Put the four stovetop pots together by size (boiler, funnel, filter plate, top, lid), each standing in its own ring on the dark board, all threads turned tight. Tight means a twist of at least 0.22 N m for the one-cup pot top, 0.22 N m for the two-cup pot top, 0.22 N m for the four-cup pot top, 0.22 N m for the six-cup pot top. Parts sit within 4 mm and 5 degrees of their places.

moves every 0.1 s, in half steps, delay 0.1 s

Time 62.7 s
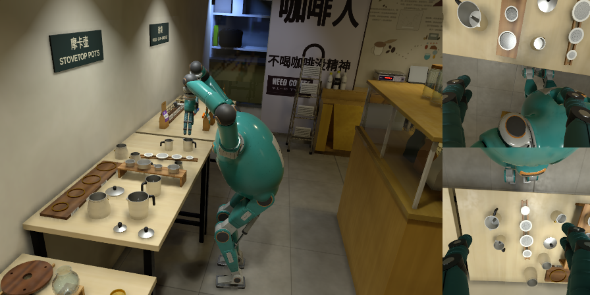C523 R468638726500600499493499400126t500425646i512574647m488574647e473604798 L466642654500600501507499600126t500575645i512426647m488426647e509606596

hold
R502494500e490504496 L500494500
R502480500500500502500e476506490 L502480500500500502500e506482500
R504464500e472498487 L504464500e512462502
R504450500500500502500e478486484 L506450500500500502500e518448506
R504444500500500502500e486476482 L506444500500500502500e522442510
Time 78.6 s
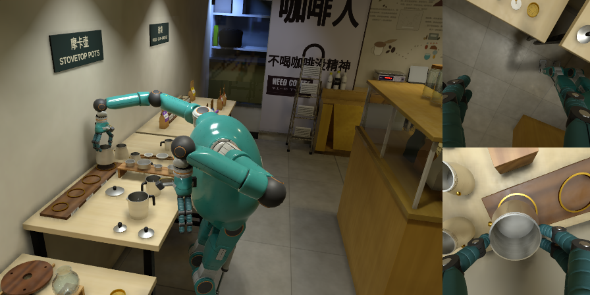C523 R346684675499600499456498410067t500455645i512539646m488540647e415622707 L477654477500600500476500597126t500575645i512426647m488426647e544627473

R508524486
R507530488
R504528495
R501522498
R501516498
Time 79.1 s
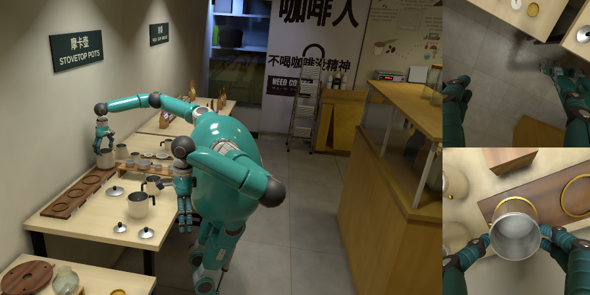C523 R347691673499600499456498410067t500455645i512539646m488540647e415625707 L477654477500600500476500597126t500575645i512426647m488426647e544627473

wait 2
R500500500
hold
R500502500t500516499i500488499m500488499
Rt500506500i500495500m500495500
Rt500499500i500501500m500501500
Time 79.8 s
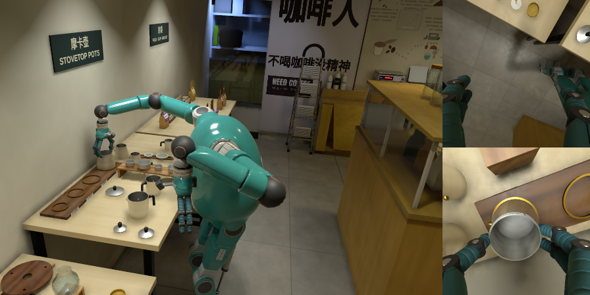C523 R347692672499600498456498410070t500454646i512540647m488541647e415625707 L477654477500600500476500597126t500575645i512426647m488426647e544627473

Rt500498500i500502500m500502500
Rt500497500i500503500m500503500
R500494500t500497500i500504500m500504500
R500486500t500494500i500509500m500508500
R500480500t500496500
R500480500t500498500
R500484500
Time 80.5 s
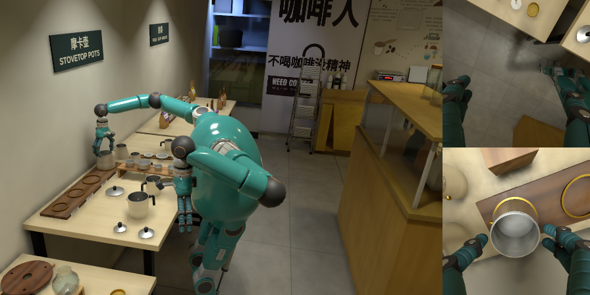C523 R347690673499600499456498410083t500448646i512549647m488548647e415624707 L477654477500600500476500597126t500575645i512426647m488426647e544627473

hold
hold
hold
R504492521500502500500t500503500i500498500m500498500
R511484544500506500500
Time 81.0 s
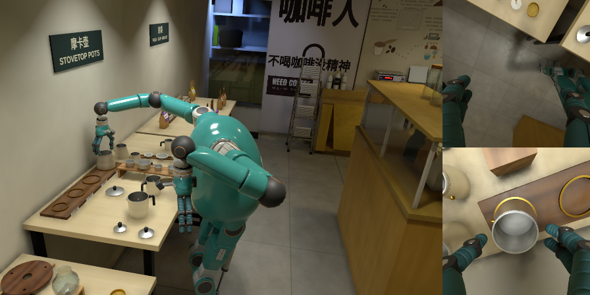C523 R347688674499600499455498411084t500449646i512550647m488549647e415623708 L477654477500600500476500597126t500575645i512426647m488426647e544627473

R518478569500516500500t500502500
R522478586500524500500
R523484593500528500500e541482546
R523492593500530500500e541484542
R523504593500528500500e538494538
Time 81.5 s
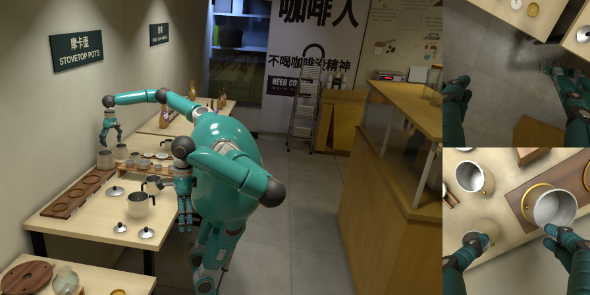C523 R353683696499600499437498422080t500451646i512548647m488548647e425620719 L477654477500600500476500597126t500575645i512426647m488426647e544628473

R523516593500528500500e538500534
R522534586500524500500
R517538571500518500500
R509536543
R503522519500502500500
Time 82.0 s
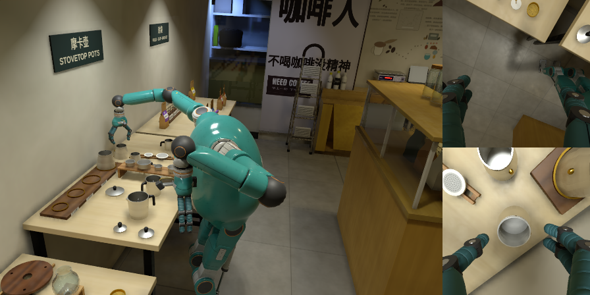C523 R358691716498600498424498435080t500451646i512548647m488548647e432621726 L477654477500600500476500597126t500575645i512426647m488426647e544627473

R500512504
R502504501
hold
hold
R494508498t500503500i500496500m500496500
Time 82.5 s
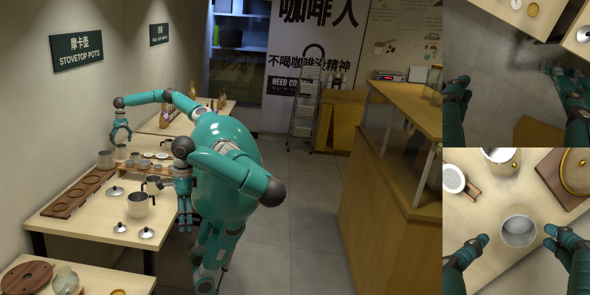C523 R358692717498600498424498435080t500451646i512548647m488548647e433622726 L477654477500600500476500597126t500575645i512426647m488426647e544627473

R490516498i500495500m500495500
R492524499t500503500i500495500m500495500
R496526500t500503500i500495500m500495500
R500522500i500495500m500495500
R500516500t500503500i500495500m500495500
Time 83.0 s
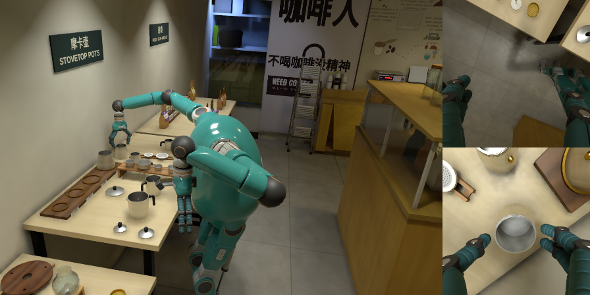C523 R356698717498600498424498435069t500455646i512541647m488541647e431625725 L477654477500600500476500597126t500575645i512426647m488426647e544627473

R500508500t500504500i500495500m500495500
Rt500504500i500495500m500495500
R500500500t500505500i500495500m500495500
Rt500505500i500495500m500495500
Rt500505500i500499500m500495500
Rt500503500i500498500m500498500
Rt500510499i500493499m500493499
Rt500516497i500488498m500488498
R500498500t500517496i500486497m500487497
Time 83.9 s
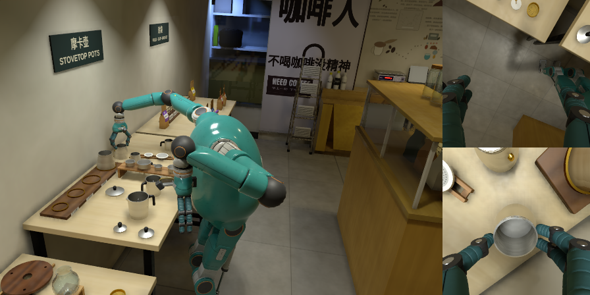C523 R356699717498600498424498435057t500461646i512535647m488535647e431625725 L477654477500600500476500597126t500575645i512426647m488426647e544627473

R501484498t500518496i500485497m500486497
R498464495m500485497
R494438478
R492418459
R486412442503502499500e485464478
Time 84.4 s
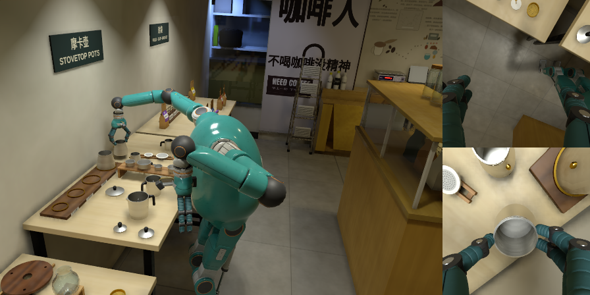C523 R355687712498600498424498435056t500462645i512535646m488534647e430621724 L477654477500600500476500597126t500575645i512426647m488426647e544627473

R485416430
R483420423
R482422420
R482428416
R480436411500502500500
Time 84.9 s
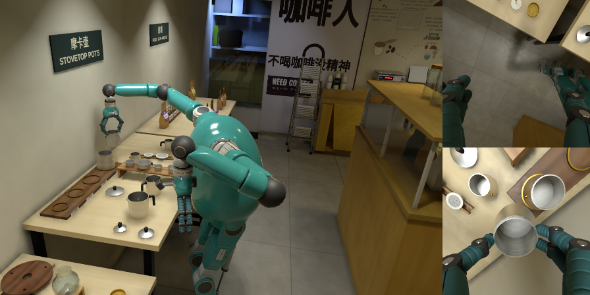C523 R351665691499600500424499435056t500462645i512535646m488534647e423614715 L477654477500600500476500597126t500575645i512426647m488426647e544627473

R479452404
R477470396
R478494395500502500500e461494435
R477518396e463502434
R478540401e464514437
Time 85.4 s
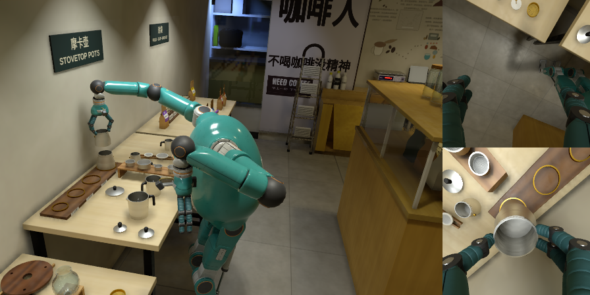C523 R345660664499600500422499437056t500462645i512535646m488534647e412612698 L477654477500600500476500597126t500575645i512426647m488426647e544627473

R480554406e467524440
R482564411500502500500e470532439
R482566416e474534439
R484574426e478538440
R488580438e482542446
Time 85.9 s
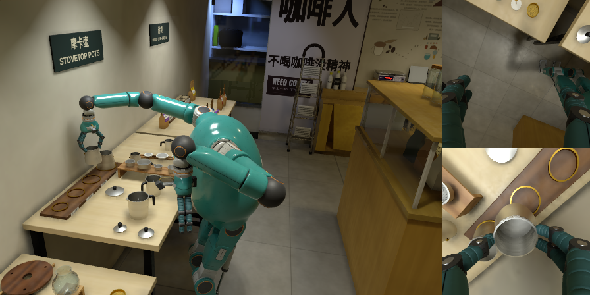C523 R341678641499600500422499438056t500462645i512535646m488534647e404621681 L477654477500600500476500597126t500575645i512426647m488426647e544628473

R491560461
R497540481
R500520496
hold
hold
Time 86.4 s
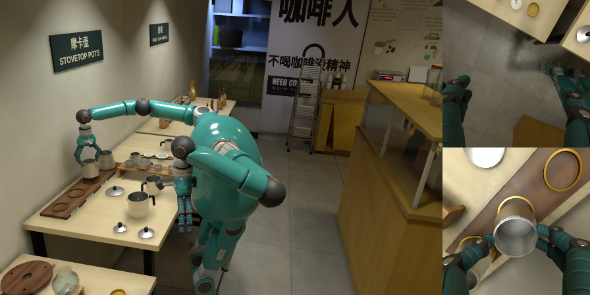C523 R339687635499600500422499438056t500462645i512535646m488534647e403626676 L477654477500600500476500597126t500575645i512426647m488426647e544627473

hold
R503512493
R507524488
R507530490
R502524494
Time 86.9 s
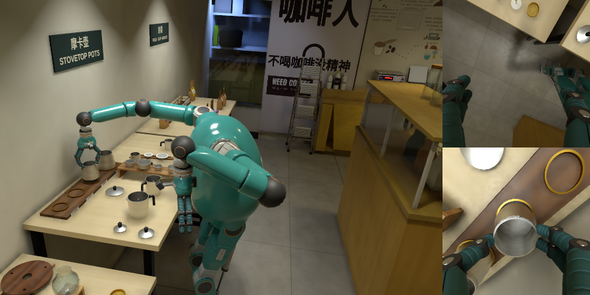C523 R340692633499600500422499438056t500462645i512535646m488534647e403628676 L477654477500600500476500597126t500575645i512426647m488426647e544627473

R502518496
R501514498
R500508500
hold
hold
